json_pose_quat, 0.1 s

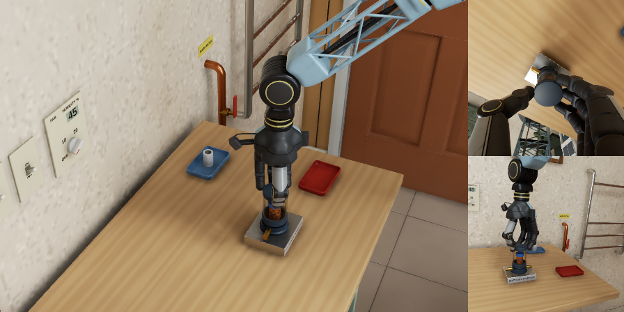R 758 18 144, 0 0 -100, 12 -99 0, 50, tips 0 -33 175, 30 26 177, 0 41 179, -30 29 177. Camera 797 1126 1083, 4 -79 -61, -100 -5 0
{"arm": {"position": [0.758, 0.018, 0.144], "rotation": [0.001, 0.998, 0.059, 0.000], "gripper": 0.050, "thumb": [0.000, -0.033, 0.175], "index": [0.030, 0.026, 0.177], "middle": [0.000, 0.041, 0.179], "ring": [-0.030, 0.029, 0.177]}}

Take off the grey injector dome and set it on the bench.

{"arm": {"position": [0.756, 0.017, 0.144], "rotation": [-0.002, 0.961, 0.276, 0.001], "gripper": 0.035, "thumb": [0.000, -0.022, 0.173], "middle": [0.000, 0.024, 0.176], "ring": [-0.030, 0.027, 0.177]}}
